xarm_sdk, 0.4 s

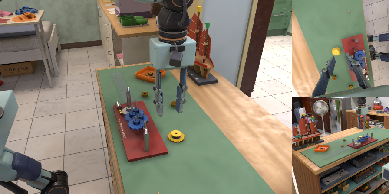R 570 -182 118, -1 0 -100, -100 -1 1, 42. Base. Camera 378 -682 465, 21 83 -51, 97 -26 -2
arm.set_servo_cartesian([569.9, -181.8, 118.3, 179.5, 0.0, -89.7])
arm.set_gripper_position(261)
base.move(0.0, 0.0, 0.0)

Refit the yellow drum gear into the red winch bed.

arm.set_servo_cartesian([590.0, -188.8, 74.9, 179.8, -0.3, -89.7])
base.move(-0.2, 0.0, 0.0)
